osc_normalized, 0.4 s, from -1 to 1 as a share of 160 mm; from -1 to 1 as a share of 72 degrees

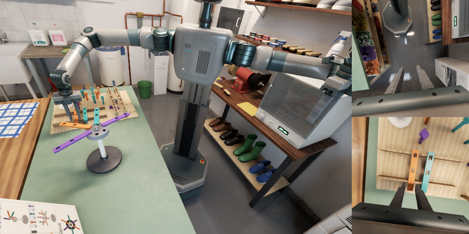R 497 -604 942, 0 0 -100, -74 68 0, 33. L 362 552 1273, -1 1 -100, -70 71 1, 44. Base. Camera 1021 192 1595, -76 -23 -60, -36 93 10

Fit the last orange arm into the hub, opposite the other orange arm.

[-0.003, 0.001, -0.039, 0.000, 0.000, 0.000, 0.48, 0.000, 0.000, 0.000, 0.000, 0.000, 0.000, 0.32, 0.000, 0.000, 0.000]
